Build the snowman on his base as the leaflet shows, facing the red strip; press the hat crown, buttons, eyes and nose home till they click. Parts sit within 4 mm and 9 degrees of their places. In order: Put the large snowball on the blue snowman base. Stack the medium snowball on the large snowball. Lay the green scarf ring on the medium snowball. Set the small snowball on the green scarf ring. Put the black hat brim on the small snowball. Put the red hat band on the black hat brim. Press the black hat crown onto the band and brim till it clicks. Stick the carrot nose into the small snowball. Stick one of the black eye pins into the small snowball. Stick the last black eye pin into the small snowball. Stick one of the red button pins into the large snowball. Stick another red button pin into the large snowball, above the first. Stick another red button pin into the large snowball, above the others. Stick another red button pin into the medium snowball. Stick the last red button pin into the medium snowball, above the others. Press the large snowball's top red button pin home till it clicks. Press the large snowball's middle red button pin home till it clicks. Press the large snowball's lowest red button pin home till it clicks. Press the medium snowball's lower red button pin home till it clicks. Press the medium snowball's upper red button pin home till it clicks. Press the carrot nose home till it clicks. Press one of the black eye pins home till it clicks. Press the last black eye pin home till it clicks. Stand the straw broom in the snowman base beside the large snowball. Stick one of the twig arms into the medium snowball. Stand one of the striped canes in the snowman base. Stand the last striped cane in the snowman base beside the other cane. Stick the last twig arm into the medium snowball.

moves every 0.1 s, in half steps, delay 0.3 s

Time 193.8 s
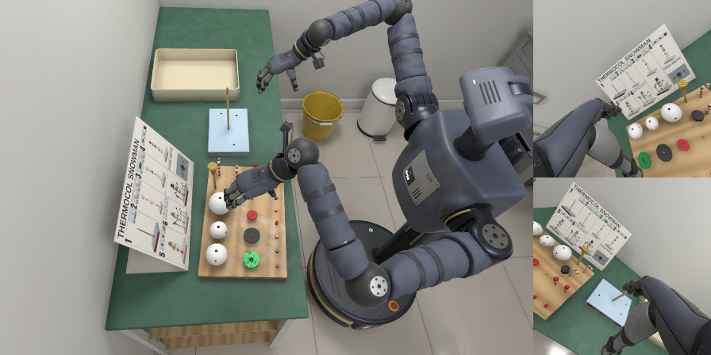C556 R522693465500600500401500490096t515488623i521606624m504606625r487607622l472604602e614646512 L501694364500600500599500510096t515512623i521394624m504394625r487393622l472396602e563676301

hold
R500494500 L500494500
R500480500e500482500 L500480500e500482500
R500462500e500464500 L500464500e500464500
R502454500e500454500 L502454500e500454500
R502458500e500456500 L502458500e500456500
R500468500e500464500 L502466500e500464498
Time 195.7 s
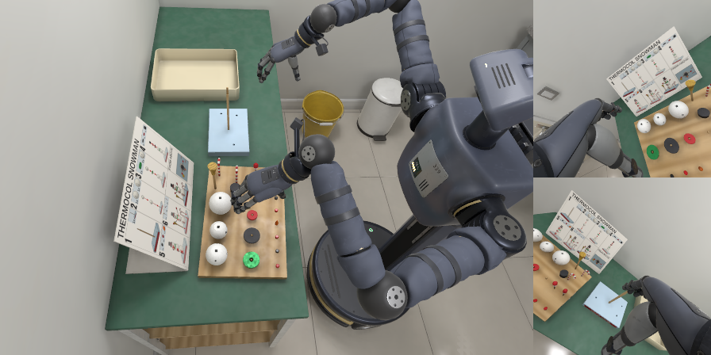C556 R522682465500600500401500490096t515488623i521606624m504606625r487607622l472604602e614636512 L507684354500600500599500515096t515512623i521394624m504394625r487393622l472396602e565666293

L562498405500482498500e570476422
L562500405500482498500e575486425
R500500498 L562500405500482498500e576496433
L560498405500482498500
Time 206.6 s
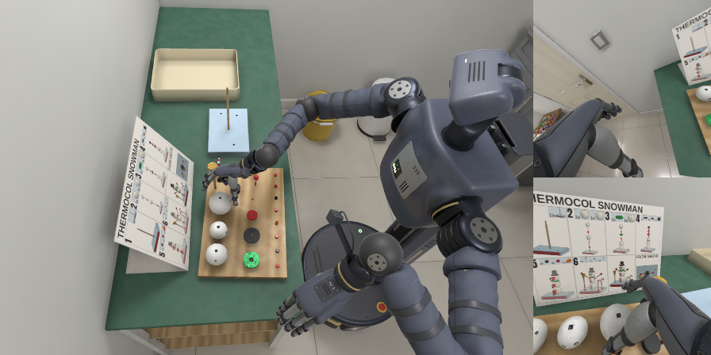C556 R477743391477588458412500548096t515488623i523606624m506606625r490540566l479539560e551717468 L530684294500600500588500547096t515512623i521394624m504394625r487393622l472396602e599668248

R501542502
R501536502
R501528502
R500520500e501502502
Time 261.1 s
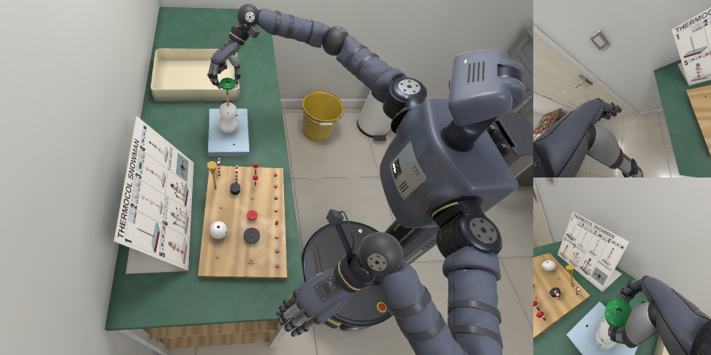C556 R478703481514593465406500465047t515514624i524576625m507577625r490542556l478542551e571676509 L530683294500600500588500547096t515512623i521394624m504394625r487393622l472396602e599668248

R499502498500500504500
R499508498499500507500
R502514499498500505500
R502516499498500505500
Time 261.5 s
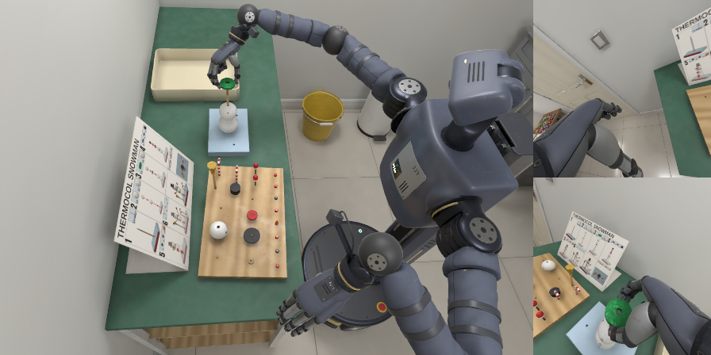C556 R478703481513593465406500465047t515514624i524576625m507577625r490542556l478542551e571675509 L530683294500600500588500547096t515512623i521394624m504394625r487393622l472396602e599668248

R500516500
R500514500
R499508498
hold
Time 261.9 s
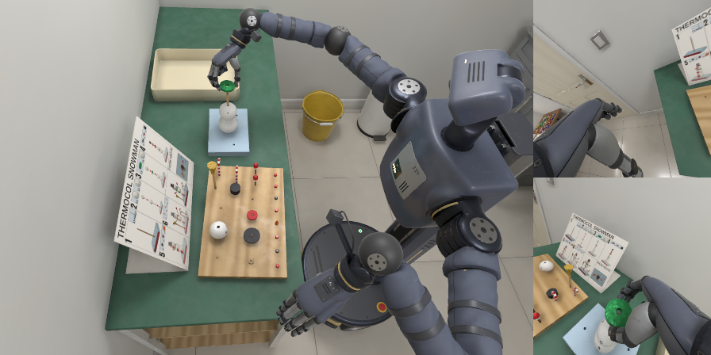C556 R478706481509593464406496465047t515514624i524576625m507577625r490542556l478542551e573677510 L530683294500600500588500547096t515512623i521394624m504394625r487393622l472396602e599668248

R500500500
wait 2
R500516500
R500528500
R502530499
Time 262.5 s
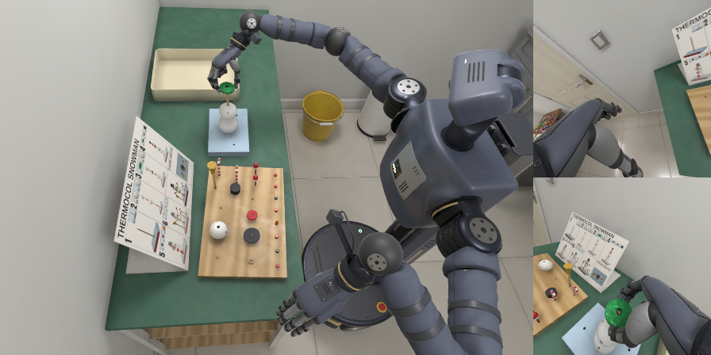C556 R478707480509593464406496465047t515514624i524576625m507577625r490542556l478542551e574677510 L530683294500600500588500547096t515512623i521394624m504394625r487393622l472396602e599668248

R502524499
R500520500
R500514500
R499508498
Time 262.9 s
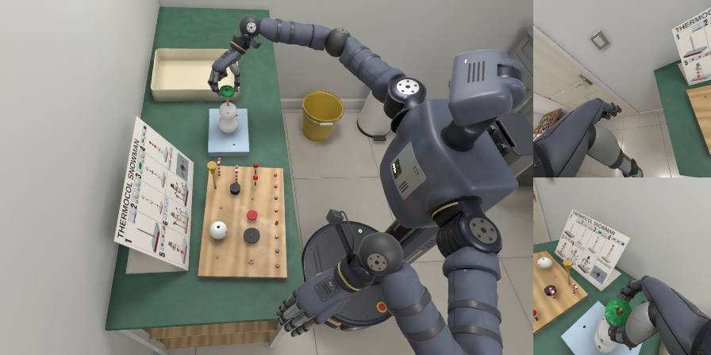C556 R478712480509593464406496465047t515514624i524576625m507577625r490542556l478542551e574678510 L530683294500600500588500547096t515512623i521394624m504394625r487393622l472396602e599668248

hold
Rt502513498r500501500
hold
hold
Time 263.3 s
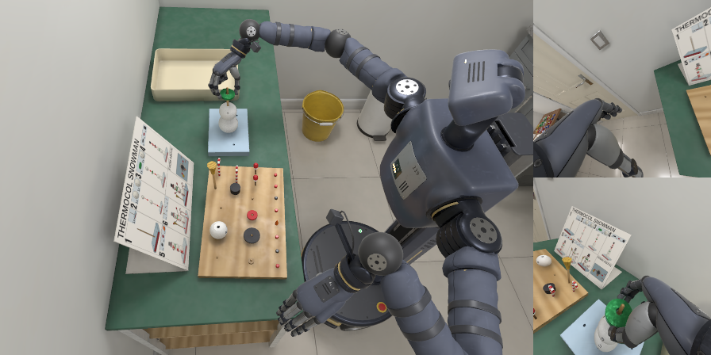C556 R478715481509593464406496465047t515514624i524576625m507577625r490542556l478542551e574679510 L530683294500600500588500547096t515512623i521394624m504394625r487393622l472396602e599668248

hold
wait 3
R501514497
R501530497
R499542498
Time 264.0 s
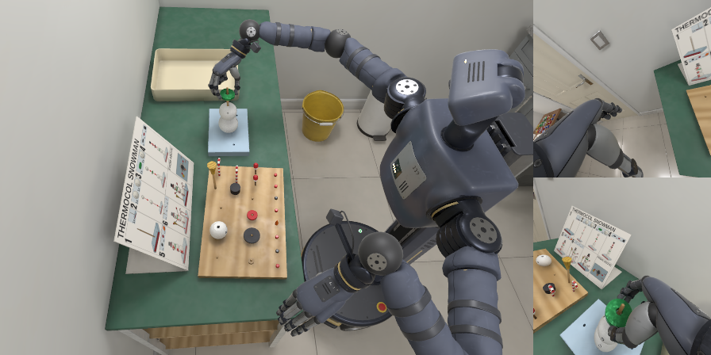C556 R478715481509593464406496465047t516514624i524576625m507577625r490543556l478542551e574679510 L530683294500600500588500547096t515512623i521394624m504394625r487393622l472396602e599668248

R499544498
R499538498
R499526498
R499516498
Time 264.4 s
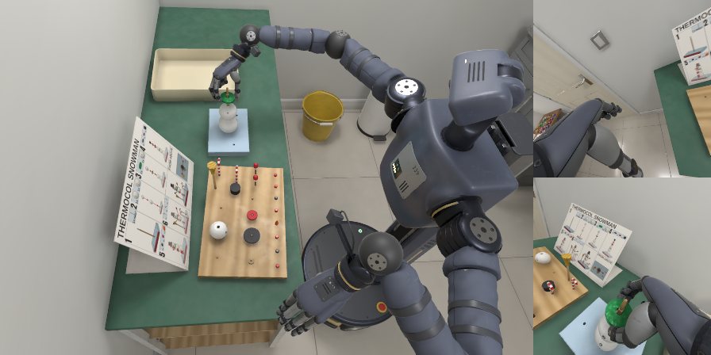C556 R478720480509593464406496465047t516514624i524576625m506577625r490543556l478542551e574681510 L530683294500600500588500547096t515512623i521394624m504394625r487393622l472396602e599668248

R501512497
hold
hold
R500500500
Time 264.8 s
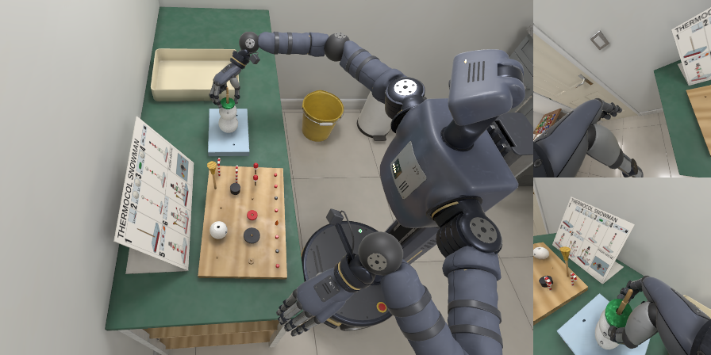C556 R478727480509593464406495465047t516514624i524576625m506576625r490543556l478542551e574683510 L530683294500600500588500547096t515512623i521394624m504394625r487393622l472396602e599668248

hold
Rt501509499i500496499m500497499
Rt500503500i500498500m500499500
Rt500499500i500501500m500501500
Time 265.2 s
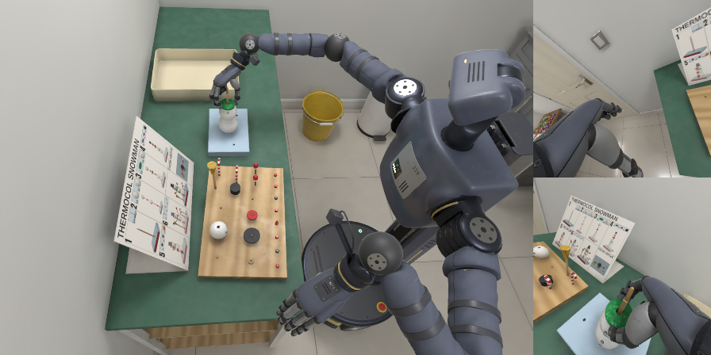C556 R478728480509593464406496465047t515514624i524576625m506576625r490543556l478542551e575683510 L530683294500600500588500547096t515512623i521394624m504394625r487393622l472396602e599668248

Rt500498500i500502500m500502500
Rt500497500i500504500m500503500
Rt500497500i500504500m500504500
Rt500491500i500512500m500511500r500498504l501498502
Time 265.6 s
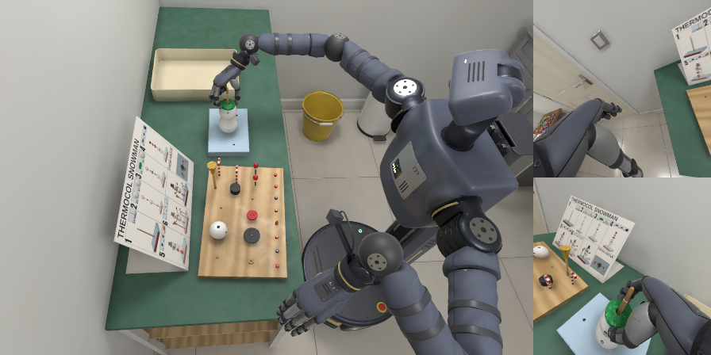C556 R478728480509593464406496465049t515513624i524577625m506577625r490543556l478542551e575683510 L530683294500600500588500547096t515512623i521394624m504394625r487393622l472396602e599668248

Rt500493500r500499504l500499503
Rr500498507l501498505
Rl500499503
Rr500500503l501498503
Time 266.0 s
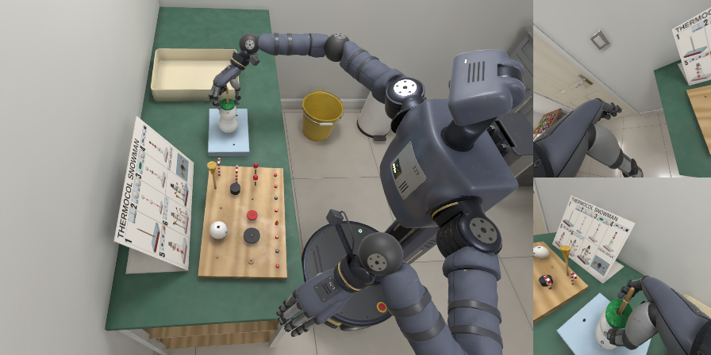C556 R478728480509593464406496465060t515508624i524583626m507583625r490542557l478542551e574683510 L530683294500600500588500547096t515512623i521394624m504394625r487393622l472396602e599668248

Rr500500502l501499503
Rr500500502
Rl500500502
Rr500500501
hold
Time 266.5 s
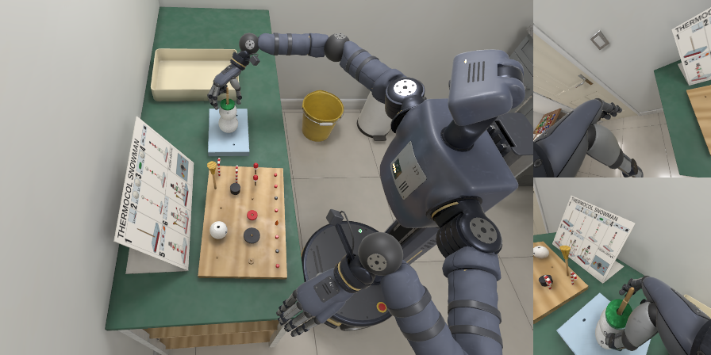C556 R478728480509593464406496465072t515503624i524590625m507590625r490541564l479539558e575683510 L530683294500600500588500547096t515512623i521394624m504394625r487393622l472396602e599668248

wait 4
R499480507e498488501
R498460512t500497500i500504500m500504500e494484500
R496438501t500493500i500507500m500508500e496480500
R496432478e490480497
R495442439499500498500
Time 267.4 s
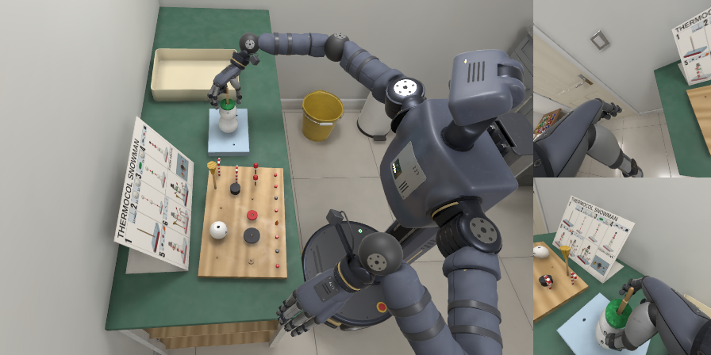C556 R478726481509593464406496465072t515503624i524590625m507590625r490540566l479539559e574682510 L530683294500600500588500547096t515512623i521394624m504394625r487393622l472396602e599668248

R495462407
R497480389497500497500
R498492387
R499504389497502497500
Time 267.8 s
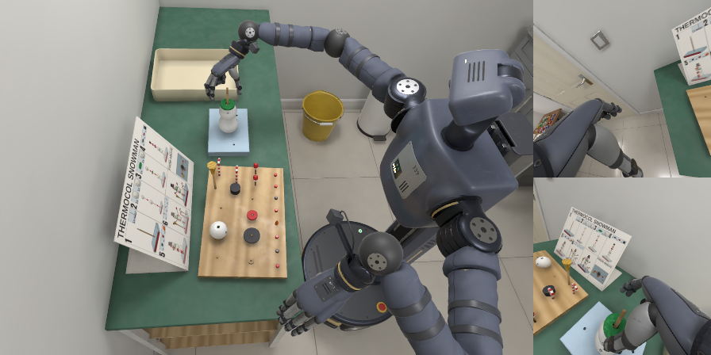C556 R477713476509593464406496465086t515496624i524597625m507597625r490540566l479539559e573679510 L530683294500600500588500547096t515512623i521394624m504394625r487393622l472396602e599668248

R499508389e470498480
R499514389497502497500e466500475
R499516390495502498500e465504473
R499522390495502498500e461506468
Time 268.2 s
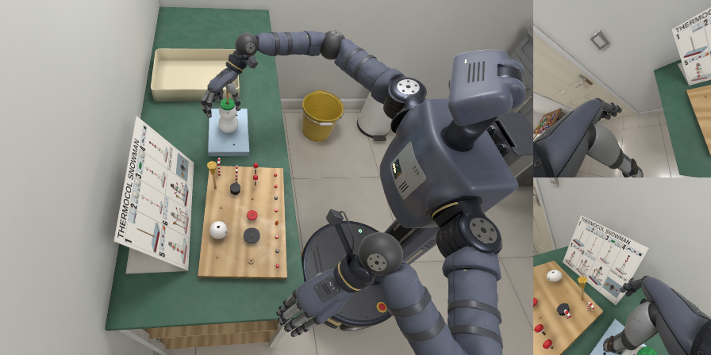C556 R476711452511592462406497466086t515496624i524597625m507597625r490540566l479539559e568679506 L530683294500600500588500547096t515512623i521394624m504394625r487393622l472396602e599668248

R499524390497502497500
R499528390497502497500
R500532392497502499500
R499534395497502499500
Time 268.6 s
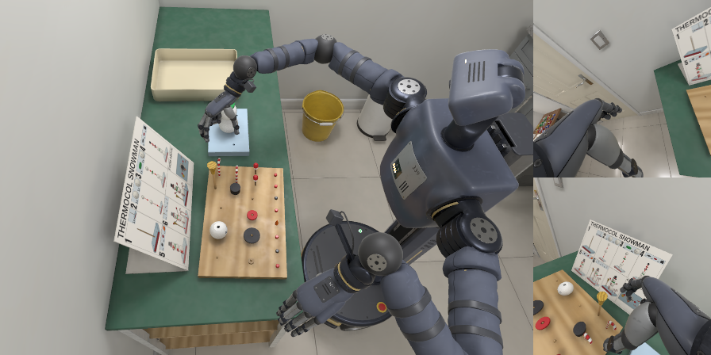C556 R476715429512591460406498467086t515496624i524597625m507597625r490540566l479539559e560679500 L530684294500600500588500547096t515512623i521394624m504394625r487393622l472396602e599668248

R500536397497502497500
R500542397497504497500e458516439
R500546399496504500500e463516439
R501552400
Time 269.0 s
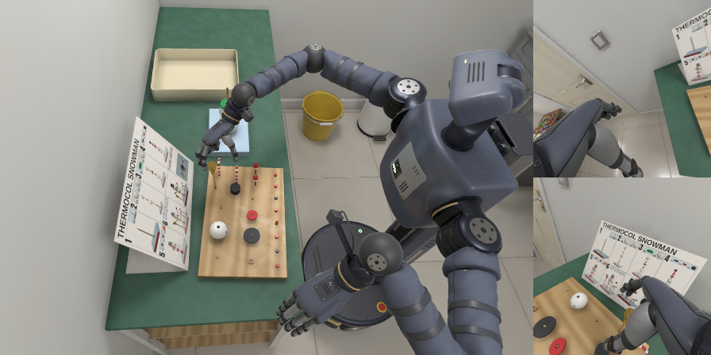C556 R476721406513590458405499468086t515496624i524597625m507597625r490540566l479539559e550682490 L530683294500600500588500547096t515512623i521394624m504394625r487393622l472396602e599668248

R500558408497502499500
R499566416
R500572431
R501564454
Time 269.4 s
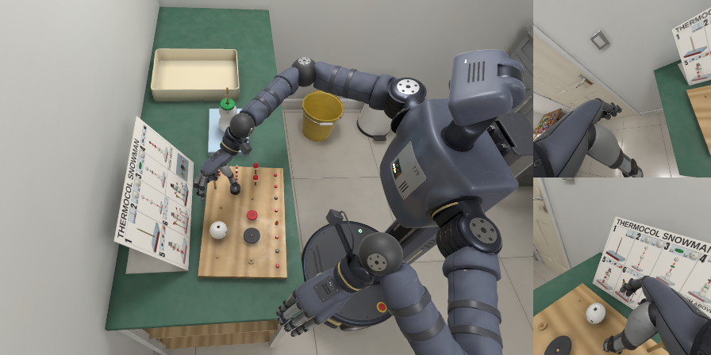C556 R476731384514588455405500470086t515496624i524597625m507597625r490540566l479539559e542687477 L530684294500600500588500547096t515512623i521394624m504394625r487393622l472396602e599668248

R500548478
R500526494
hold
R501500502
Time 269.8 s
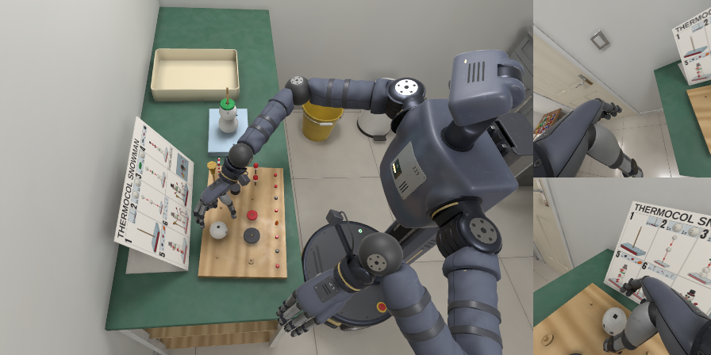C556 R476745369515588455404501470086t515496624i524597625m507597625r490540566l479539559e539695464 L530684294500600500588500547096t515512623i521394624m504394625r487393622l472396602e599668248

hold
hold
R501518502e499502498
R501534502
R501538502497500499500
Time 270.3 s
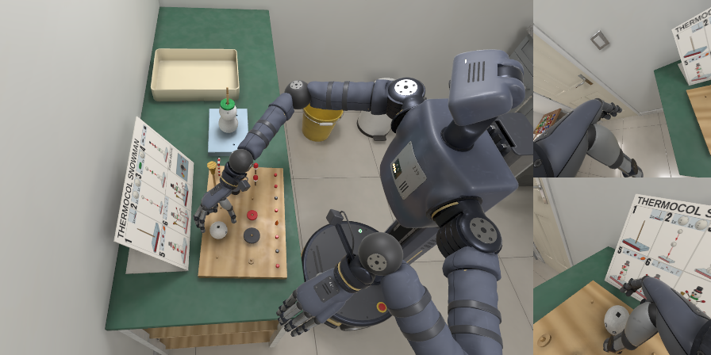C556 R476749368514588455404500471086t515496624i524597625m507597625r490540566l479539559e539697463 L530683294500600500588500547096t515512623i521394624m504394625r487393622l472396602e599668248

R500532500
R500526500
R500520500
R500512500
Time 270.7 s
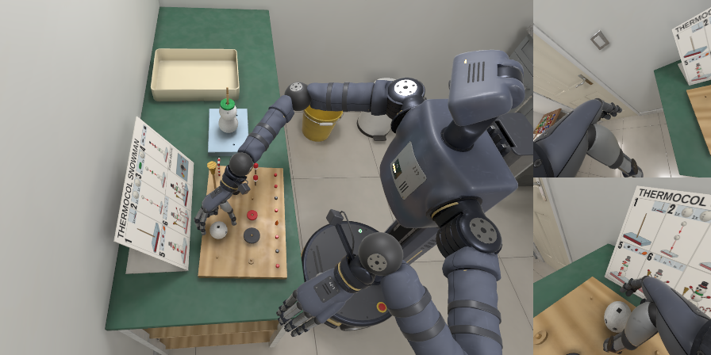C556 R476754368514588454404500471086t515496624i524597625m507597625r490540566l479539559e539699462 L530684294500600500588500547096t515512623i521394624m504394625r487393622l472396602e599668248

hold
hold
Rt500505500i500496500m500495500
Rt500506500i500495500m500494500
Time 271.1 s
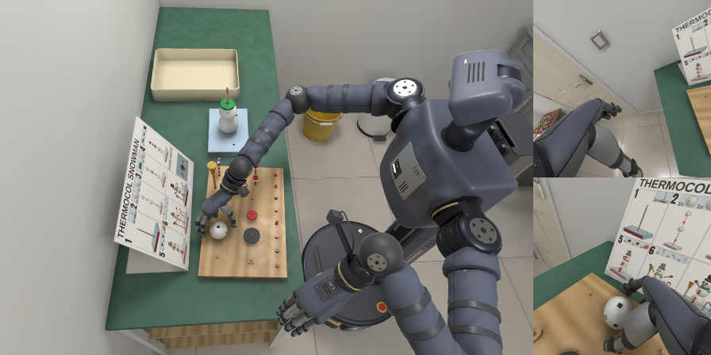C556 R476758368514587454404500471086t515496624i524597625m507597625r490540566l479539559e540701461 L530683294500600500588500547096t515512623i521394624m504394625r487393622l472396602e599668248

Rt500506500i500495500m500494501
Rt500506500i500495500m500494501
Rt500506500i500495500m500495500
Rt500506500i500495500m500495500
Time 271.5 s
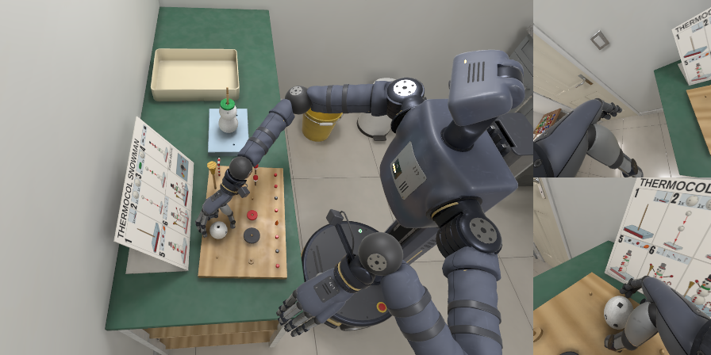C556 R476759368514587454404500471077t515501624i524593625m507592625r490540566l479539559e540701461 L530683294500600500588500547096t515512623i521394624m504394625r487393622l472396602e599668248

Rt500505500i500495500m500495500
Rt500505500i500495500m500495500
Rt500505500i500495500m500495500
Rt500504500i500495500m500495500
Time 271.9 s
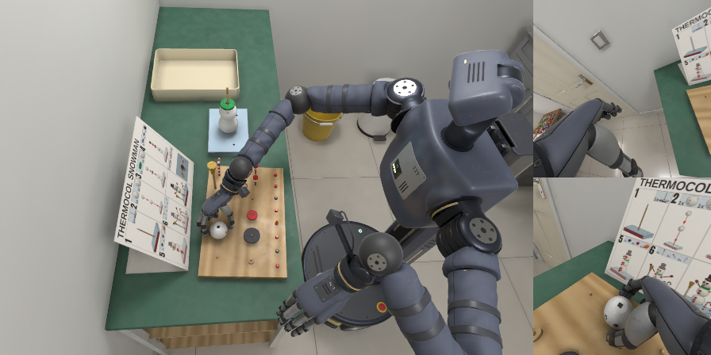C556 R476759368514587454404500471064t515508624i524587625m506586625r490540566l479539559e540701461 L530683294500600500588500547096t515512623i521394624m504394625r487393622l472396602e599668248

Rt500504500i500495500m500495500
Rt500499500i500495500m499500500
Rt500505500i500499500m500498500
Rt500511499i499497500m500496499r500500498l500501498
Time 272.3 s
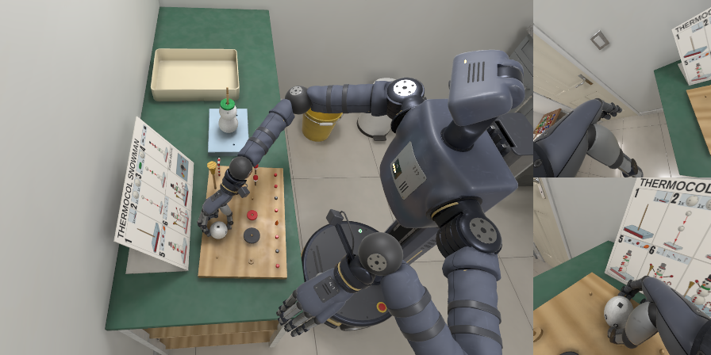C556 R476759368514587454404500471054t515512624i524581625m506580625r490540566l479539559e540701461 L530683294500600500588500547096t515512623i521394624m504394625r487393622l472396602e599668248

Rt501517498i499495499m500493498r500500497l501500497
Rt501515498i499494499l501501497
Rt501515498i500492499m500491498r500500497l501501498
Rr500500497l500500498
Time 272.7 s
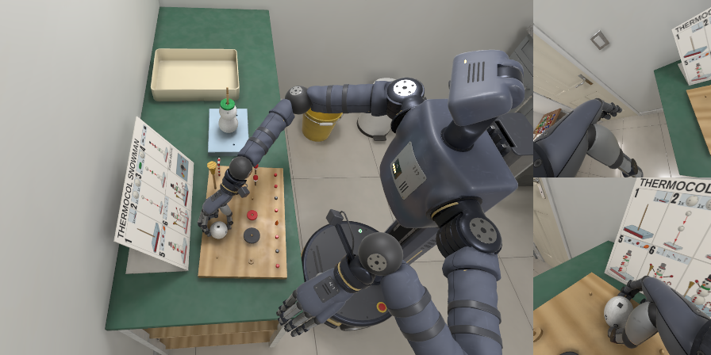C556 R476759368514587454404500471052t515513624i524580626m506580625r490541565l479539558e540701461 L530683294500600500588500547096t515512623i521394624m504394625r487393622l472396602e599668248

Rl500500498
R501496502r500500497l500500498
R500484500
R503470501r500501497l500501498
R510458504
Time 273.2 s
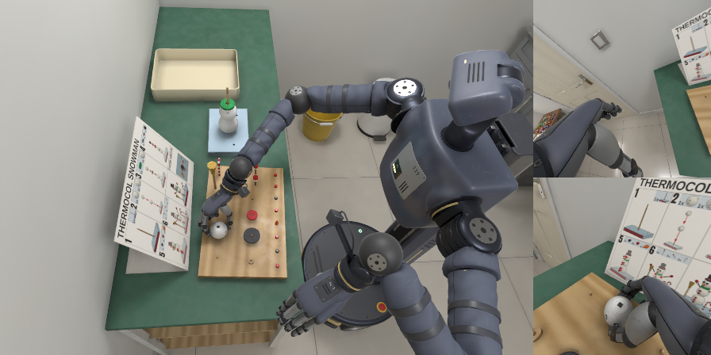C556 R476759368514587454404500471050t515514624i524579625m506579625r490540561l479540554e540701461 L530683294500600500588500547096t515512623i521394624m504394625r487393622l472396602e599668248

R519452514
R527442535r499501499l500501499e509468548
R531432556500498500500e516458567
R529428572
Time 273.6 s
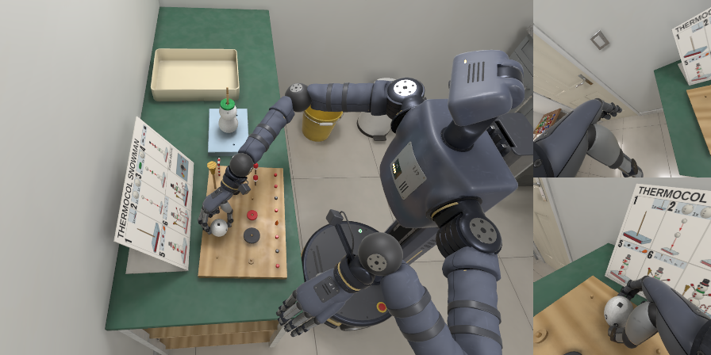C556 R477753368514587454404500471050t515514624i524579625m506579625r491541558l479541552e540699463 L530684294500600500588500547096t515512623i521394624m504394625r487393622l472396602e599668248

R526432582r500501499
R520436587
R517438590502496499500
R513440592
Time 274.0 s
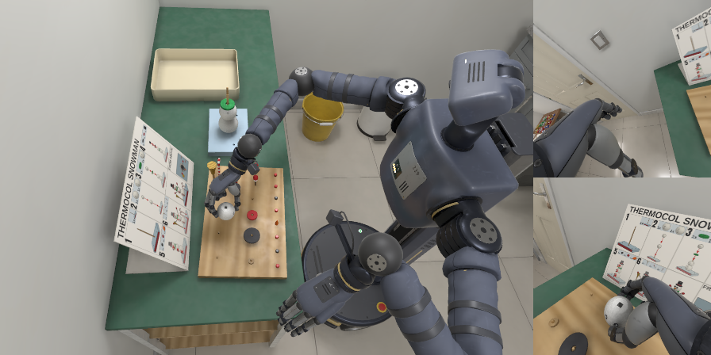C556 R483740379514588454404500470050t515514624i524579625m506579625r490542557l478542551e543691477 L530684294500600500588500547096t515512623i521394624m504394625r487393622l472396602e599668248

R512442594499496498500e549466562
R510446595
R506446597500496500500
R504448597
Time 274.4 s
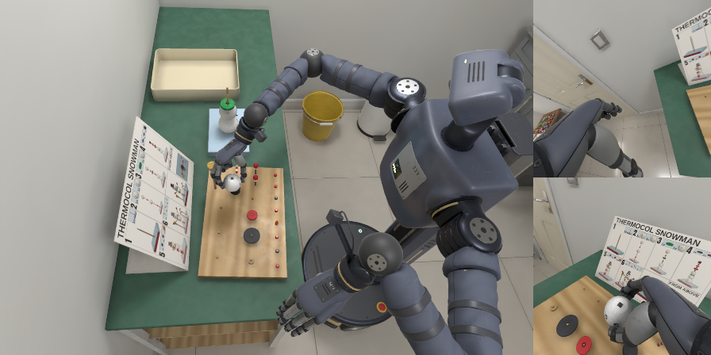C556 R487726398514588455405500469050t515514624i524579625m506579625r490543556l478542551e552685492 L530684294500600501588500547096t515512623i521394624m504394625r487393622l472396602e599668248

R503448598
R503452598499498498500
R501454599
R497456600500498500500
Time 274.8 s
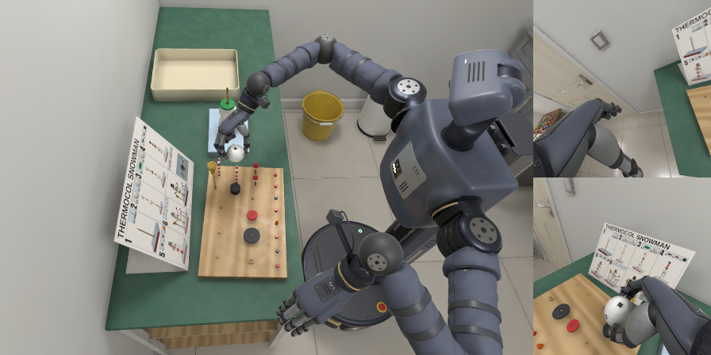C556 R488715418515588455406500467050t515514624i524579625m506579625r490543556l478542551e563680503 L530683294500600500588500547096t515512623i521394624m504394625r487393622l472396602e599668248

R495456601500496500500e529482519
R495460601
R493462602
R488468604
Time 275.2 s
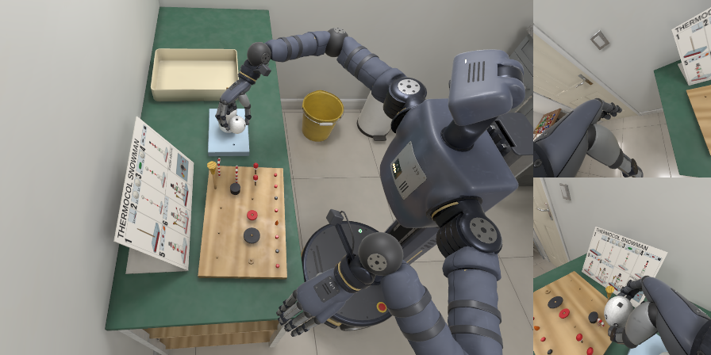C556 R489706437516587454406500467050t515514624i524579625m506579625r490543556l478542551e572677509 L530683294500600500588500547096t515512623i521394624m504394625r487393622l472396602e599668248

R481472604502498499500
R475486598
R468498588
R465514559
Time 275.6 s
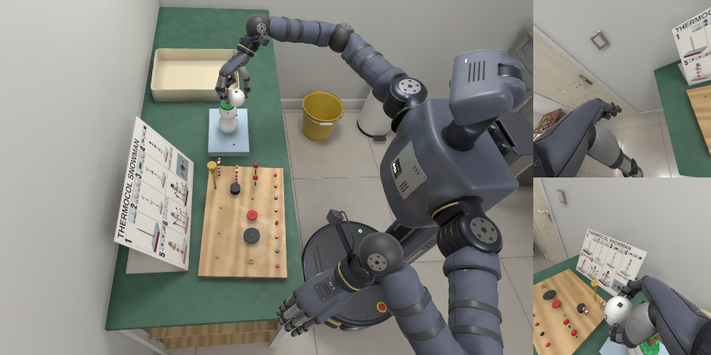C556 R487697462517587454406500465050t515514624i524579625m506579625r490543556l478542551e576675511 L530683294500600500588500547096t515512623i521394624m504394625r487393622l472396602e599668248

R471520529
R484518509
R494506502
hold
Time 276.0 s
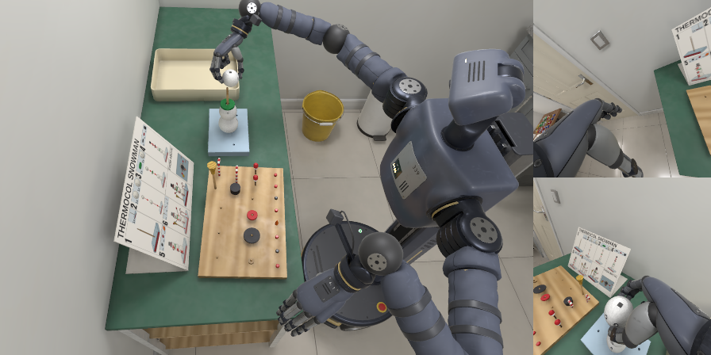C556 R481696480517587455407500464050t515514624i524579625m506579625r490543556l478542551e570674508 L530683294500600500588500547096t515512623i521394624m504394625r487393622l472396602e599668248

hold
hold
hold
R500508500498502501500
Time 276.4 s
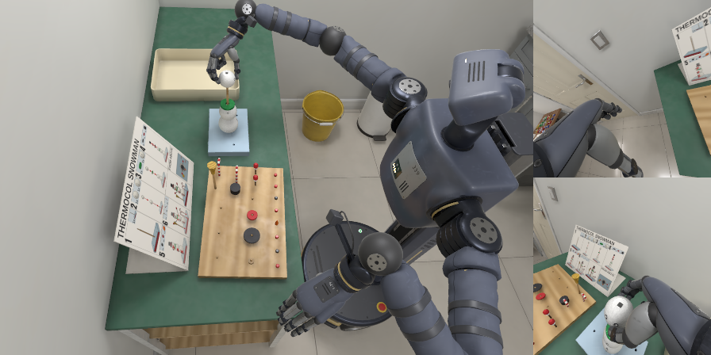C556 R478698481518588455407500464050t515514624i524579625m506579625r490543556l478542551e568675507 L530683294500600500588500547096t515512623i521394624m504394625r487393622l472396602e599668248

R500514500
R501516502498502501500
R500514500
R500514500
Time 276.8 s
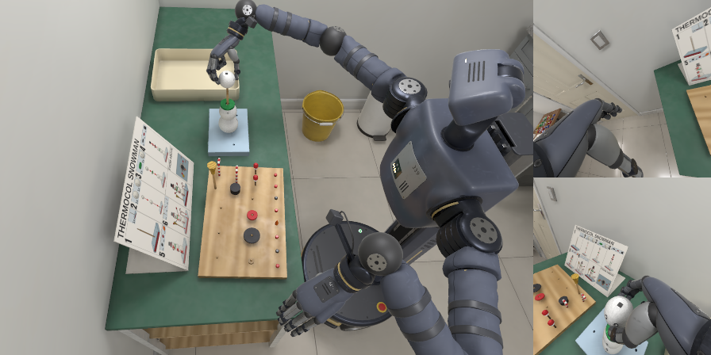C556 R478699481517587455406500465050t515514624i524579625m506579625r490543556l478542551e569675507 L530684294500600500588500547096t515512623i521394624m504394625r487393622l472396602e599668248

R500512500t502515498i499492499m500493499e503494503
Re503498501
R500500500
hold
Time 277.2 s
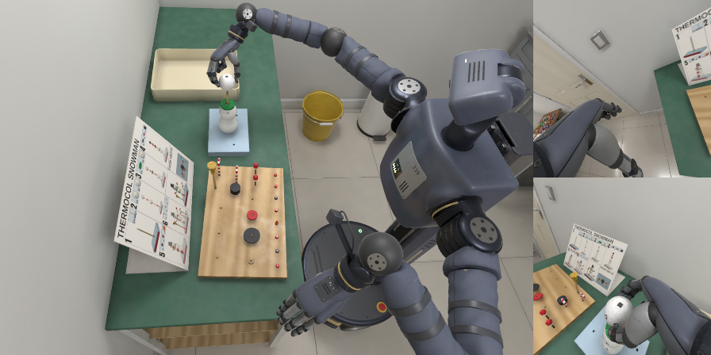C556 R478702481516587454406499465050t515514624i524579625m506579625r490543556l478542551e569676508 L530683294500600500588500547096t515512623i521394624m504394625r487393622l472396602e599668248

hold
hold
R500516500
R500530500
R500532500
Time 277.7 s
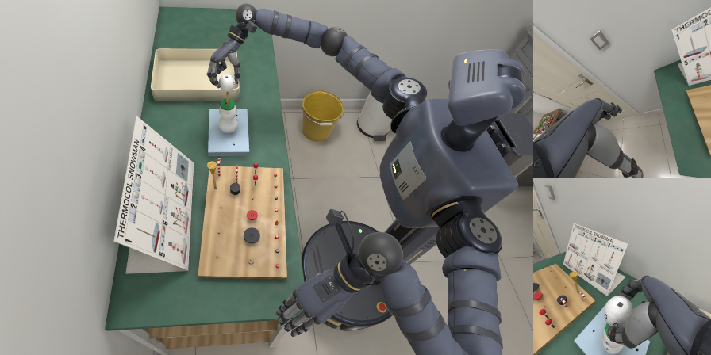C556 R478703481516587454406499465050t516514624i524579625m506579625r490543556l478542551e570676508 L530683294500600500588500547096t515512623i521394624m504394625r487393622l472396602e599668248

R500524500
R500518500
R502514499
R502510499
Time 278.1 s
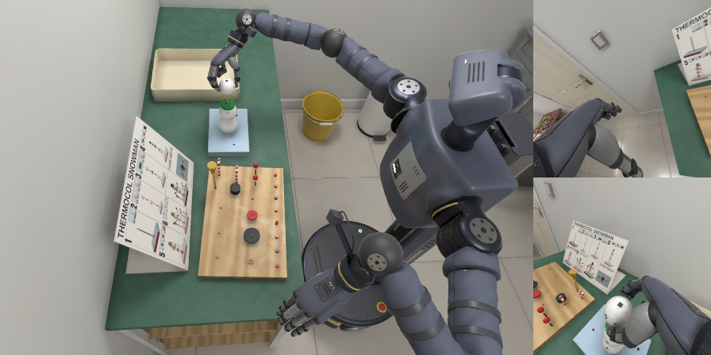C556 R478707481517587454406499465050t516514624i524579625m506579625r490543556l478542551e570678508 L530683294500600500588500547096t515512623i521394624m504394625r487393622l472396602e599668248

R500504500
Rt500515498
hold
hold
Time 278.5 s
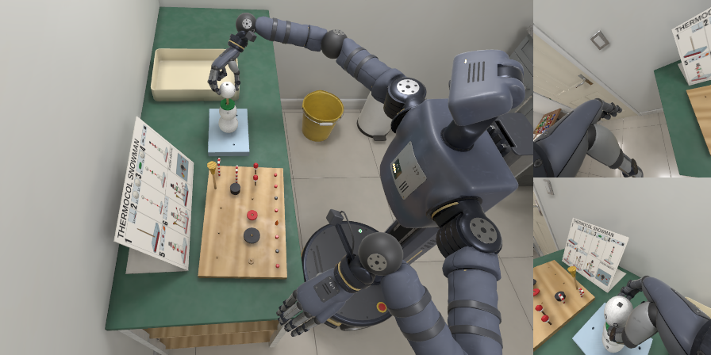C556 R478711481516587454406499465050t517514624i524579625m506579625r490543556l478542551e571679508 L530683294500600500588500547096t515512623i521394624m504394625r487393622l472396602e599668248

R500518500
R500536500
R500542500
R500534500
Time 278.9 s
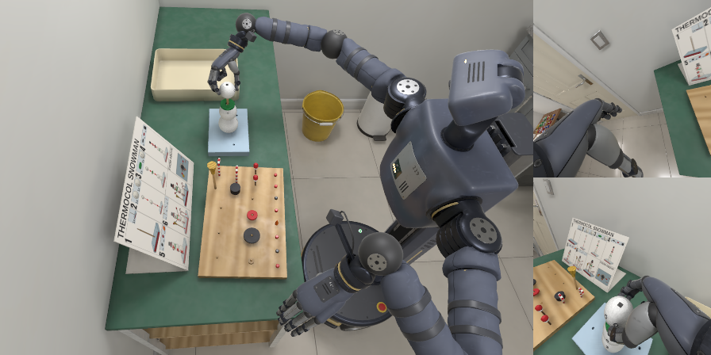C556 R478711481516587454406499465050t516514624i524579625m506579625r490543556l478542551e571679508 L530683294500600500588500547096t515512623i521394624m504394625r487393622l472396602e599668248

R500526500
R500516500
R500508500
R500502500
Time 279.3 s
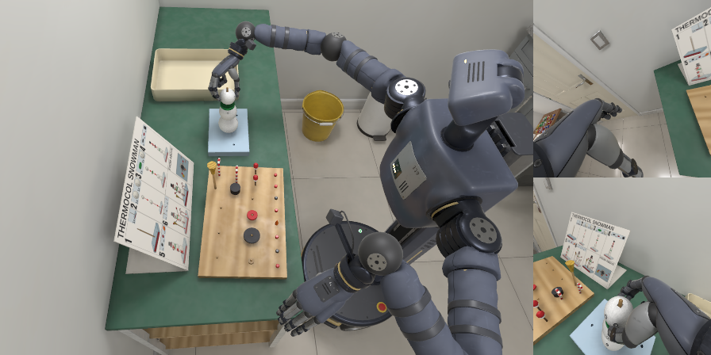C556 R478719481516587454406499465050t516514624i524579625m506579625r490543556l478542551e571681508 L530683294500600500588500547096t515512623i521394624m504394625r487393622l472396602e599668248

hold
R500500500
Rt499511499i499495500m500495499
Rt500504500i500498500m500498500
Rt500499500i500501500m500501500
Rt500498500i500502500m500502500
Rt500497500i500503500m500503500
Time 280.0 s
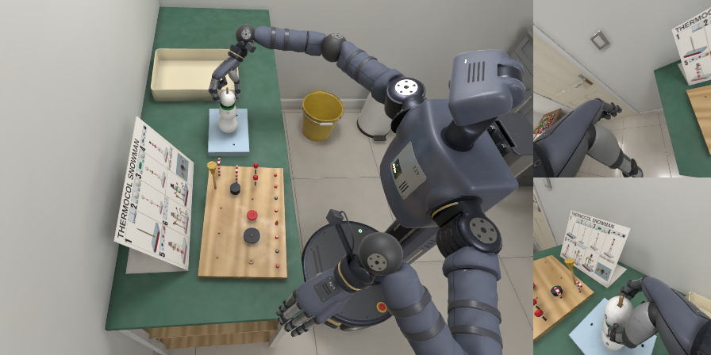C556 R478721481516587454406499465051t516514624i524579625m506579625r490543556l478542551e571682508 L530683294500600500588500547096t515512623i521394624m504394625r487393622l472396602e599668248

Rt500496500i500504500m500504500
Rt500489500i500511500m500511500r500500503l500499501
Rt500491500i500509500r500499504l501498505
Rr500498507l500499504
Rt499498500l500499503
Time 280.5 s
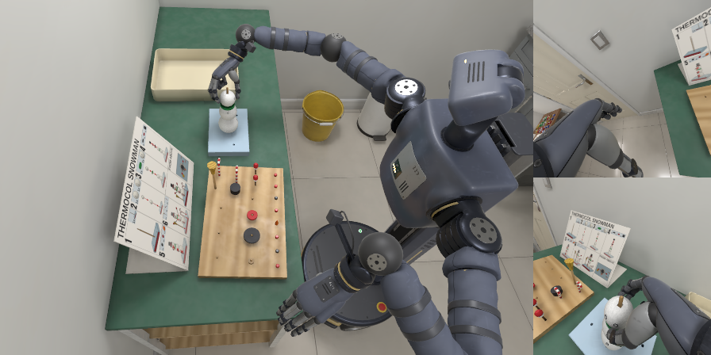C556 R478721481516587454406499465060t516509624i524584625m507583625r490543556l478542551e571682508 L530683294500600500588500547096t515512623i521394624m504394625r487393622l472396602e599668248

Rr500501503l500500502
Rr500500502
Rr500500502l500500502
hold
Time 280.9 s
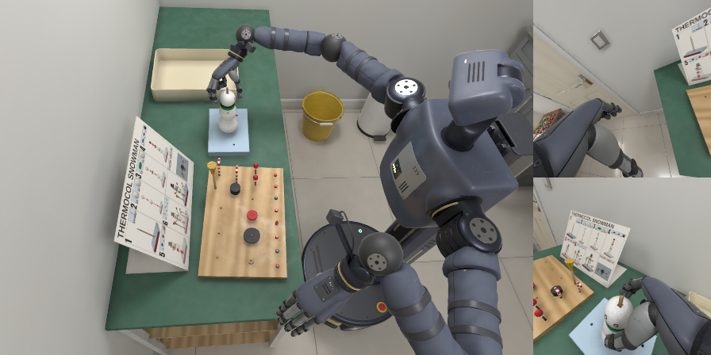C556 R478721481516587454406499465076t515501624i524592625m507592625r490541563l478540556e571682508 L530683294500600500588500547096t515512623i521394624m504394625r487393622l472396602e599668248

Rl500500502
R501496502r500499501e503492501
R497482510l501500501e497486499
R493464516t500503500i500499500m500498500l501499501
R496444501t500504500i499498500
R501434480501500502500t500502500
